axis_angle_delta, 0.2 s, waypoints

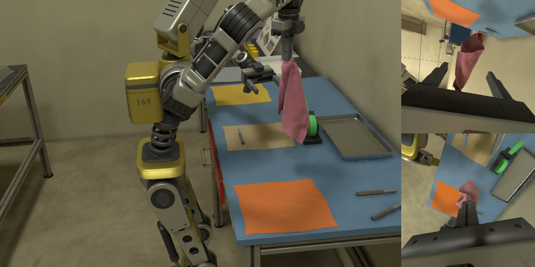R 396 -93 1276, 0 0 -100, 77 64 0, 2. L 367 48 1117, 25 -95 -21, 97 25 -1, 89. Base. Camera 41 -1479 1713, 4 90 -44, 100 -8 -6

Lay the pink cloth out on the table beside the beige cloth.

right position: 0.0 0.0 0.0; rotation: 0.05 -0.13 -0.99 0.1; gripper: 0.0
left position: -0.1 -1.0 -0.1; rotation: 0.00 0.00 1.00 1.5
base: 0.0 0.0 0.0
